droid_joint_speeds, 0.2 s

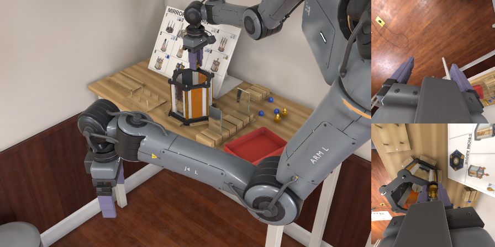R joints 14 32 54 49 -46 -81 22, 332 -711 176, 0 0 -100, -59 -81 0, 26. L joints 16 -6 -22 85 2 -103 20, 496 63 247, 0 0 -100, 0 -100 0, 94. Torso joints 656. Base. Camera 282 712 917, 6 -81 -58, -100 -5 -3

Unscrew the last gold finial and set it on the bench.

[-0.02, 0.34, -0.39, -0.37, -0.74, 0.41, -1.27, 1.00, 0.00, 0.00, 0.00, 0.00, 0.00, 0.00, 0.00, 0.00, 0.000, 0.000, 0.000, 0.00]
